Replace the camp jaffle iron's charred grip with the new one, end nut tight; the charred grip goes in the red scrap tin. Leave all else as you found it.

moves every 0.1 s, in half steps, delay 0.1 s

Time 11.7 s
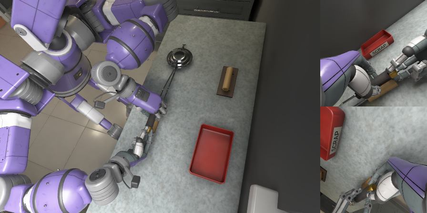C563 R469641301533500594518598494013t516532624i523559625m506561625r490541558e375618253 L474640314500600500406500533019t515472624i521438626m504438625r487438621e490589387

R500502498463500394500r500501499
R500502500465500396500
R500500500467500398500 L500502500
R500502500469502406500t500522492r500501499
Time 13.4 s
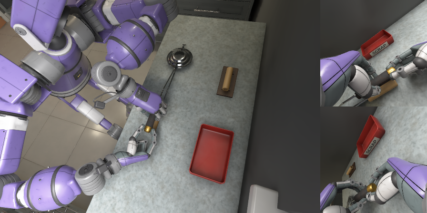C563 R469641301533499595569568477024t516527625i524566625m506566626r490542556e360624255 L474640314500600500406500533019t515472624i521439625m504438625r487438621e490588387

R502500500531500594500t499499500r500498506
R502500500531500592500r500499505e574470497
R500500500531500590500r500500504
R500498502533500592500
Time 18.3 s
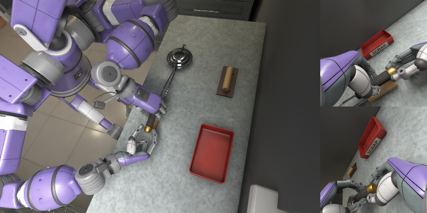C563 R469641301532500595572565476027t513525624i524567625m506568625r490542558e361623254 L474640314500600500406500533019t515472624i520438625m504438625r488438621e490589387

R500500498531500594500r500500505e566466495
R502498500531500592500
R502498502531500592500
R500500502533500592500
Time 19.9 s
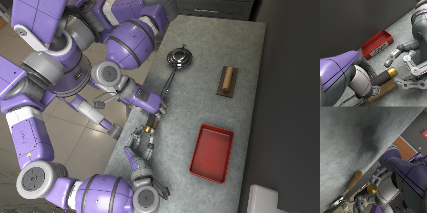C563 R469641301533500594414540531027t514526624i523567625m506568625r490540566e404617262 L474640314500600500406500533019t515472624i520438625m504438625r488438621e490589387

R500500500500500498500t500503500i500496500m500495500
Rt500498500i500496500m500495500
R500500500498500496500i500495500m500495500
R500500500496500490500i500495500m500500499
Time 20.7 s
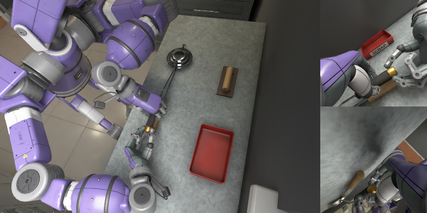C563 R469642301533500594424559527019t515526624i524559626m506561625r490540566e400616260 L474640314500600500406500533019t515472624i520438625m504438625r488438621e490589387

R498500498463500396500t500510497i499495498m500495498e406494471
R500500498463500396500t500511497i499494498m500494497r500500497
R500498498463500392500t500512497i499493498r500500497
R500498498463500394500t500514496m500493497
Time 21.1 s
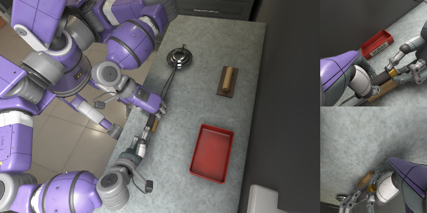C563 R469642301533500595489599504015t516529624i524559625m506559625r490540563e380615254 L474640314500600500406500533019t515472624i520438625m504438625r488438621e490589387

R500498498465502396500t499514496i498492497r500500497e416524501
R500498498465502396500t498515496i498490497m500492497
R500498498467502398500t496514496r500501497
R502498498469500404500t494514496i498488496
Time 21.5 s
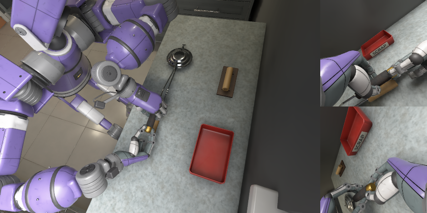C563 R469642302532500595561576479013t520531624i524561626m506556624r490540559e363621254 L475639314501600500406501533019t515472624i520438625m504438625r488438621e490588387

R502498498469500410500t492513496i497488496m500496498r500501498
R500500498475502430500i497486495r500501499
R500500498488502464500t497508498i497490497m500497499r500501499
Rr500501499
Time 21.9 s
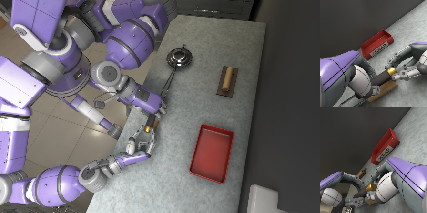C563 R469641301533501594592521468012t515531624i525561626m505557625r490542557e356636258 L474640314500600500406500533019t515472624i520438625m504438625r488438621e490589387

R500500500500500498500t500510497
Rt501512496i498490496m500495497
Rt501510497i498490497m500496498
Rt500506499i499495499m500498499
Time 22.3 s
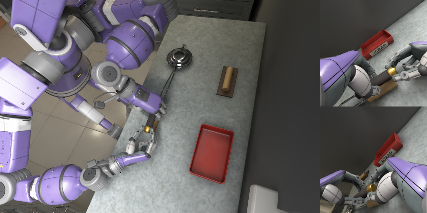C563 R469642301533501594593515467013t514530624i524560626m505557625r490543556e356638259 L474640314500600500406500533019t515472624i520438625m504438625r488438621e490589387

Rt500501500i499500500m500500501
R500500500502500504500t500499500i500501500m500501500
R500500500504500510500t500498500i500502500m500502500
R500498502510498528500t500498500i500502500m500502500
R500498502521498556500t500497500i500503500m500503500
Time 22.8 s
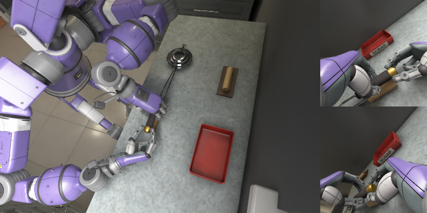C563 R469642301533500594592522468017t514528624i524562626m505559625r490543556e356637259 L474640314500600500406500533019t515472624i520438625m504438625r488438621e490589387

R500498500527500578500t500495500i500506499m500510500r500499503
R498500498529500588500t501497500m501510499r500499505
R500502496531502592500t501499500m501508499r500499505
R502500498531502594500t501501500m501502500r500499506
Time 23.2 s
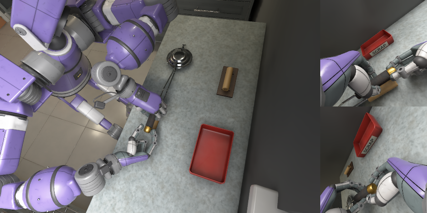C563 R469641301532500595565573478029t514524624i524568625m506569625r490542559e361623254 L474640314500600500406500533019t515472624i520438625m504438625r488438621e490589387

R502500500531500594500i499500500m500499501r500499505
R500500502531500592500r500499504
R500498502533500592500
R500498500533500592500r500500501
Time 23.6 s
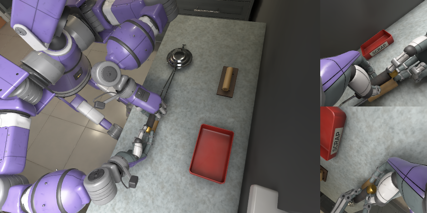C563 R469642301534500594503600499029t515525624i523568625m506569626r490540565e374617253 L474640314500600500406500533019t515472624i520438625m504438625r488438621e490589387

R502500502533498590500r500500501e584490517
R502500502533498592500
R502500502533500592500
R500500502533500590500
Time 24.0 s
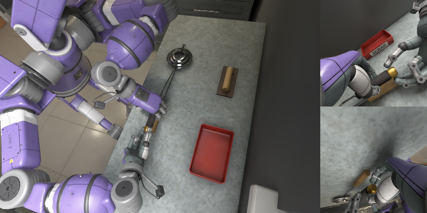C563 R469641301533500594441578521028t515525624i523568625m506569626r490540566e392615257 L474640314500600500406500533019t515472624i520438625m504438625r488438621e490589387

R500500502529500576500
R500500502514498540500
R500500502504498512500
hold
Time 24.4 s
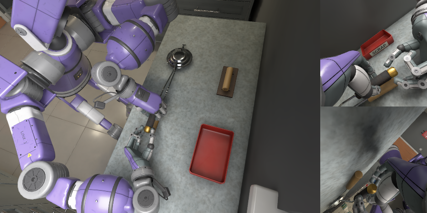C563 R469641301533500594414541530028t515525624i523568625m506569626r490540566e403618262 L474640314500600500406500533019t515472624i520438625m504438625r488438621e490589387

hold
Rt500504500i500496500m500495500
Rt500505500
R500500500500502498500i500496500m500494500
Rt500504500i500496500m500494500
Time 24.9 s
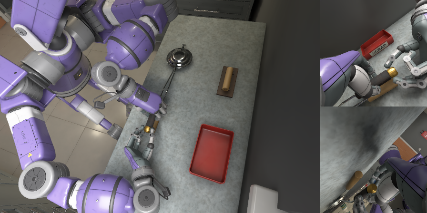C563 R469641301533500594414541530022t515528624i523566625m506565626r490540566e404619262 L474640314500600500406500533019t515472624i520438625m504438625r488438621e490589387

Rt500499500i500496500m500494500
R500500500498500498500i500496500m500494500
R500500500496500492500i500495500m500500499
R502500500492500478500i500495500e488488492
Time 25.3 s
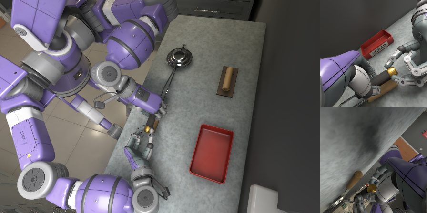C563 R469641301534500594415542530018t515528625i523561625m506560626r490540566e403619262 L474640314500600500406500533019t515472624i520438625m504438625r488438621e490589387

R502500500481500446500t501503500i500499500m500497499 Lt500487496i501506498r499501500
R500500500469500414500t501509498i499497498m500493498r500500499
R498498498463500396500t501513497i499495498m500491498r500500497
R500500498463500396500t500516495i499493497m500491496e408496473
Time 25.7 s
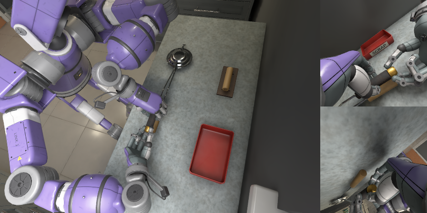C563 R469642301533500594437574522016t516528625i524560626m506559626r490540566e395616258 L474640314500600500406500533019t515471624i521438625m504438625r487437621e490589387

R500500498463500394500t500516495r500500497
R500500498463500394500t500517495i499492497m499490496r500500497
R498500498463500394500 Lr500503499
R498498498465500394500t499516495r500500497e416526501
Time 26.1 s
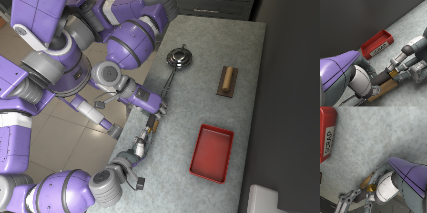C563 R469642301533500595508600497014t516530624i524559625m506558626r490540562e376618253 L474640314500600500406500533019t515471624i521438625m504438625r487437621e490589387

R500498498465502394500t498516495m500492496r500500497
R500498496467502398500
R500498496469502406500t494512497i497490497m501496498r500501497
R502498494471502412500t493512496m501496498
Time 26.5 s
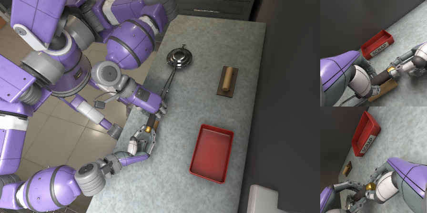C563 R469642301532500595574562475011t520532624i525562626m505555625r490540559e360625255 L475640314500600500406500533019t515471624i521438625m504438625r487438621e490588387

R500502496477502430500t495513496i497488496m501494497e484576528
R500502496488502460500t497514495i497489496r500501499
Rt498514495r500502499
hold
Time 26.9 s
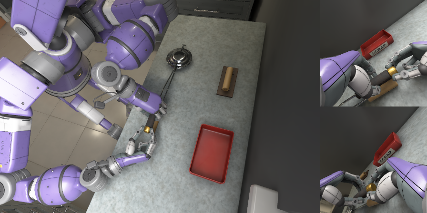C563 R469642301533500594593516467013t515531624i525561625m506557625r490542556e356638259 L474640314500600500406500533019t515471624i521438625m504438625r487438621e490589387

hold
R500500500500500500500t500515495i498491497
hold
hold
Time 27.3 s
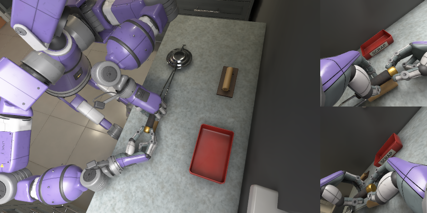C563 R469642301534500594593515467013t513530624i524560625m507557625r490543556e356639260 L474640314500600500406500533019t515472624i521438625m504438625r487438621e490589387

hold
R500500500500500500500t502515495
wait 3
R498498500500498502500t501512497i499494498m499494497
R498498500502498504500t500504499i500498499m500498499
R500498500502498508500t500499500i500501500m500501500
R500500502506498518500t500499500i500501500
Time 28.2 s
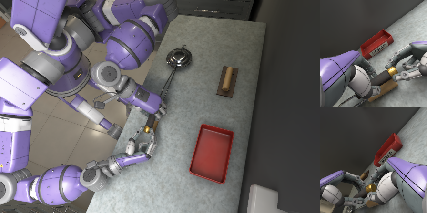C563 R469642301533500594593516467014t513530624i524560625m506557625r490543556e356638259 L474640314500600500406500533019t515472624i521438625m504438625r487438621e490589387

R500498502516498544500t500498500i500502500m500502500
R500498502525500572500t500498500i500502500m500502500
R500498500529500588500t501494500i500506500m500507500r500499502
R500500498531502592500m500510499r500499505
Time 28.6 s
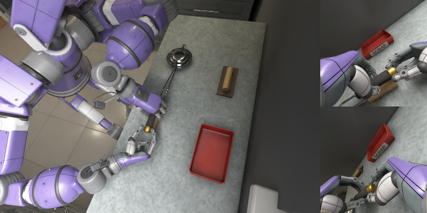C563 R469641301532499595584546472019t513527624i524562625m507561626r490543556e358628256 L474640314500600500406500533019t515472624i521438625m504438625r487438621e490589387

R500502500531502592500t501498500m500509499r500499505
R500500500531500594500t501502500i500502500m500504500r500499505e564466493
R502500500531500592500m500499500r500499505
R502498500533500592500r500499504
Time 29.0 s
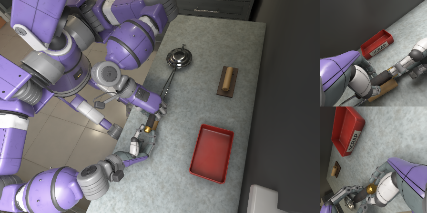C563 R469642301533500594535593488030t514524624i524568625m507570625r490542561e368618253 L474640314500600500406500533019t515472624i521438625m504438625r487438621e490589387

R500500500533500592500r500499503
R500498502533500592500r500499502e586488515
R502498502533498590500
R502500502533498590500
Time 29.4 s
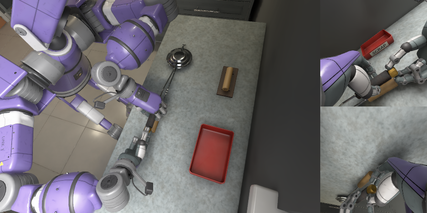C563 R469642301534500594468594511028t515526624i524568625m507568625r490540565e385615255 L474640314500600500406500533019t515472624i521438625m504438625r487438621e490589387

R502502502533500590500e578508529
R500500502531500586500
R500498502521500556500
R500500502508500522500
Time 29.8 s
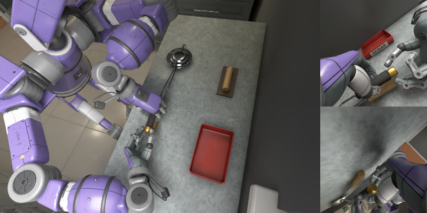C563 R469641301534500594419551529028t515526624i524568625m507568625r490540566e401616261 L474640314500600500406500533019t515472624i521438625m504438625r487438621e490589387

hold
hold
R500502500500498500500t500501500i500498500m500498500
Rt500504500i500496500m500495500
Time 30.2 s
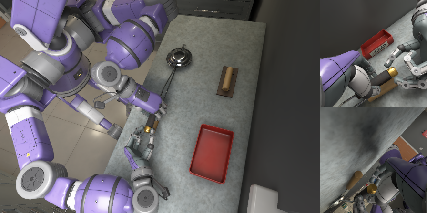C563 R469641301534500594414541531028t515526624i524568625m507568625r490540566e403617262 L474640314500600500406500533019t515472624i521438625m504438625r487438621e490589387

Ri500496500
R500500500500500498500i500495500m500495500
Rt500498500i500495500m500495500 Lt499487496i499506498r501503499
R500500500498500498500i500495500m500495500
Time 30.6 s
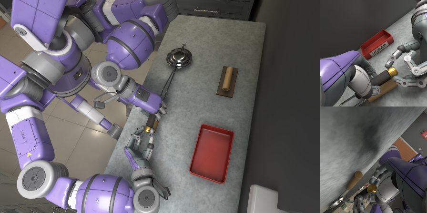C563 R469642301533500594414541530020t515528624i524564625m507563625r490540566e404617262 L474640314500600500406500533019t515472624i521438625m504438625r487438621e490589387

R500500500496500492500i500495500m500498500
R500500500494500478500i500495500m500501500
R500500500481500446500i500499500m500499500
R502500500469500412500t501507499i499497499m499496499r500500499e430482469
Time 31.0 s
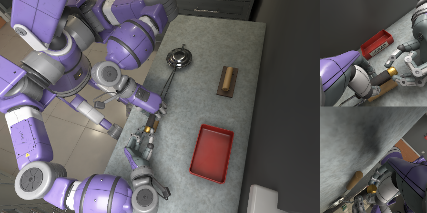C563 R469642301533500595417548529019t515526624i524559626m507561625r490540566e402617261 L474640314500600500406500533019t515472624i521438625m504438625r487438621e490589387

R500498498465500398500t501513497i498495497m499493497r500500497
R500498498465500394500t502517495i498492497m499491496
R500500498463502394500t501515496r500500497e404508479
R498500498463502394500t501515496i499491497r500500497
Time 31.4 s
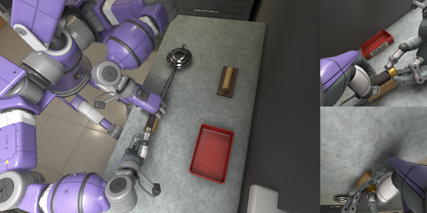C563 R469642301532500595470595511014t516529624i524558625m506559625r490540564e386615255 L474640314500600500406500533019t515472624i521438625m504438625r487438621e490589387

R498500498465500396500t500515496
R498500498465500396500r500500497e414522499
R498500498465500396500m500492497r500500497
R498500498467500398500
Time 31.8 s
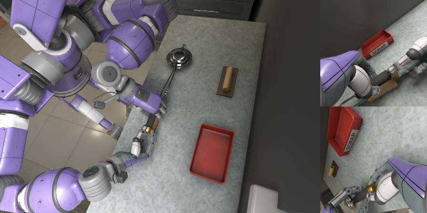C563 R469642301532500595546588485013t516530624i525558625m506559625r490540560e367619253 L474640314500600500406500533019t515472624i521438625m504438625r487438621e490589387

R498500496469500404500r500501498
R498502496471502412500
R500502496477502432500
R500504494490502466500t500514496r500501499
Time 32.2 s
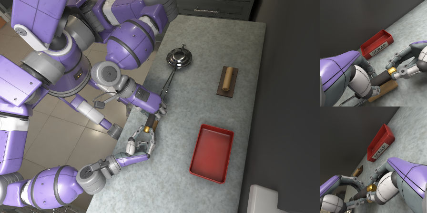C563 R469641301532501595590531470013t515530624i525558625m506559625r490541558e357632257 L474640314500600500406500533019t515472624i521439625m504438625r487438621e490589387

hold
hold
R500500500500500500500r499501499 L502500500500500500500
hold
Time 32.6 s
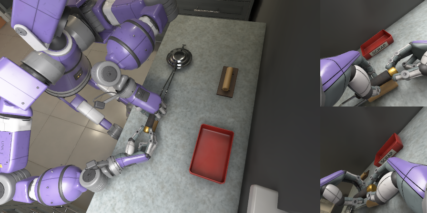C563 R469641301533502595593515467013t515530624i525558625m506559625r490542557e356637259 L474640314500600500406500533019t515472624i521439625m504438625r487438621e490589387

hold
hold
R500500500500500500500 Lt501486497i500505499
hold
hold
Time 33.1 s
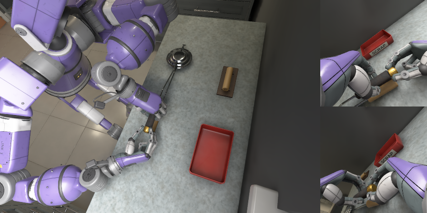C563 R469641301533502594593514467013t515530624i525558625m506559625r489543556e356637259 L474640314500600500406500533019t515472624i521439625m504438625r487438621e490589387

hold
hold
R500502498504500502500t500507498i499496499m500496498
R500504498506500504500t500501500i500499500m500499500
R500502498506500508500t500499500i500501500m500501500e500502500
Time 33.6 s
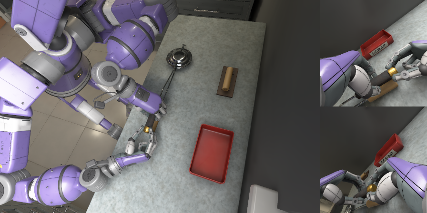C563 R469641301533502594593515467014t515530624i525558625m506559625r489543556e356637259 L474640314500600500406500533019t515472624i521439625m504438625r487439621e490589387

R500502500508498518500t500499500i500502500m500502500
R500502502516498546500t500498500i500502500m500502500
R500500500525500572500t500498500i500503500m500503500
R500498498529502586500t500495500i500508499m500508500r500499504
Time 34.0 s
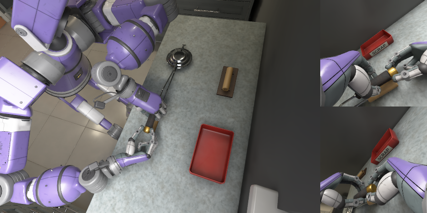C563 R469642301532500595589533470018t515527624i525561626m506561625r489543556e357633257 L474640314500600500406500533019t515472624i521439625m504438625r487439621e490589387

R500500498529500590500t500497500i499508499r501498506
R502500500531500592500t500499500i499506500r501497507
R502500500531502592500t500501500r500499505
R500500500531500594500i499500501r500500504
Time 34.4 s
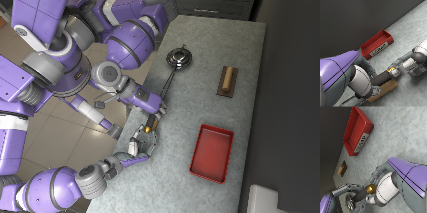C563 R469642301532499595550585483029t515524624i524569625m506568625r490541561e365621253 L474640314500600500406500533019t515472624i521439625m504438625r487438621e490589387

R500500500531500592500e580478503
R502500502531500592500i500499500r500500502
R502498502533500590500
R500500502533500590500
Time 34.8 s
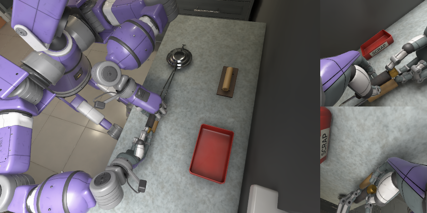C563 R469642300533500594484599505029t515525624i524569626m506569626r490540565e381617254 L474640314500600500406500533019t515472624i521439625m504438625r487438621e490589387

R500500502533498592500e582500527
R500500502533498590500
R502500502531500586500
R500502502521500558500
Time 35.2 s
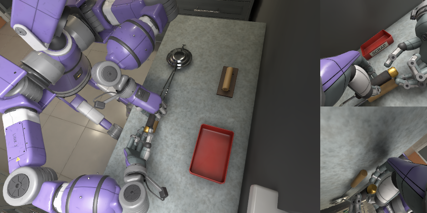C563 R469641301533500594428564526028t515525624i524568625m506569626r490540566e398617259 L474640314500600500406500533019t515472624i521438625m504438625r487439621e490589387

R500500500508498522500
hold
R500500502500500500500
hold
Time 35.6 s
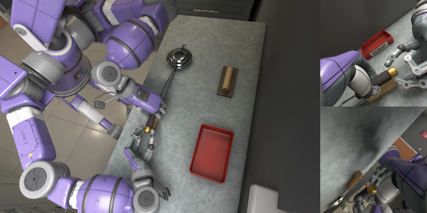C563 R469641301533500595414541530028t515525624i524568625m506569626r490540566e404619262 L474640314500600500406500533019t515472624i521438625m504438625r487439621e490589387

hold
Rt500502500i500497500m500497500
Rt500504500i500495500m500495500
R500500500500500498500t500504500i500495500m500495500
Rt500504500i500495500m500495500
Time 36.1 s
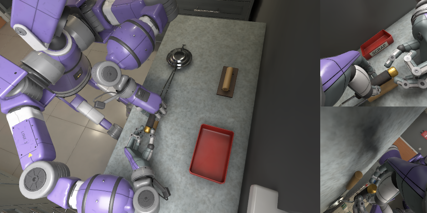C563 R469642301533500594414541530024t515526624i524566625m506566626r490540566e404619262 L474640314500600500406500533019t515472624i521438625m504438625r487439621e490589387

Rt500504500i500495500m500495500
R500500500498500498500t500499500i500494500m500495500
R500500500496500492500t499500500i500498500m500499500
R502500500492500478500t500507498i499497499m500497498r500500499
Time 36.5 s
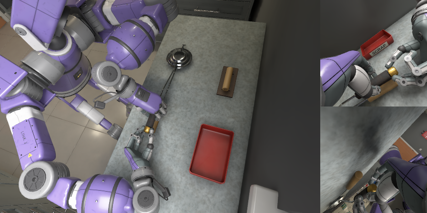C563 R469642301533500594414542530017t515529625i524560626m506561626r490540566e403619262 L474640314500600500406500533019t515472624i521438625m504438625r487439621e490589387

R502500500481500446500t501515496i498495498m500495497r500500497e462482478
R500500500471500414500t502519494i498493497m500492496
R498500498465500398500t502517495r500500497
R498500498463500394500t501517495i499492497m500492497r500500497
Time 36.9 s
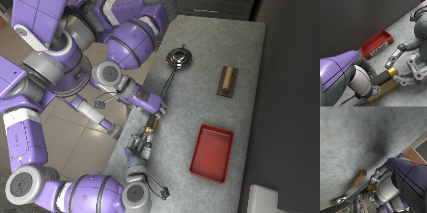C563 R469642301533500594436574522014t515530624i523559625m506560625r490540564e395617258 L474640314500600500406500533019t515472624i521438625m504438625r487439621e490589387

R498502498463500392500e402508479
R498502498463500392500r500500497
R498502498463502396500
R498502498465502396500r500501497
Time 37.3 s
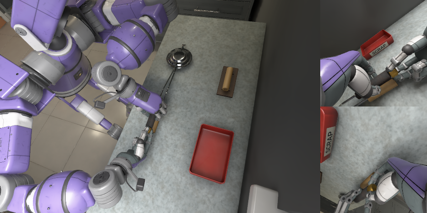C563 R469641301532500595509600497014t516531624i524559625m506560625r490540560e375618253 L474640314500600500406500533019t515472624i521438625m504438625r487439621e490589387

R498500498465500394500e426532507
R498500498465500396500
R498502498467500402500t499516495r500501498
R498502496469502408500
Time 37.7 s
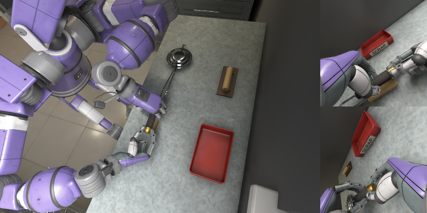C563 R469641301532500595574562475013t517531624i524559625m506560625r490541558e360625255 L474640314500600500406500533019t515472624i521438625m504438625r487439621e490589387

R498502494477502432500
R500504494490502464500
hold
hold
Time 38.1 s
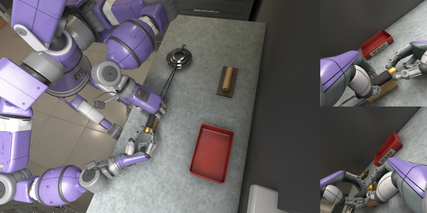C563 R469641301532501595594515468013t516531624i524560625m506560625r490542556e356639260 L474640314500600500406500533019t516472624i521438625m504438625r487439621e490589387

hold
R500500500500500500500
hold
Rt498516495r500501500 Lt499486496
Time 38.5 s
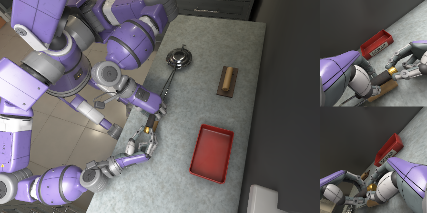C563 R469641301532501595594514468013t516531624i524560625m506560625r490542556e356639260 L474640314500600500406500533019t515472624i521438625m504438625r487439621e490589387

hold
R500502498t499510497i499495498m500495498
R500502498502500502500t500502500i500499500m500499500r500499500
R500504498504500506500t501499500i500501500m500501500
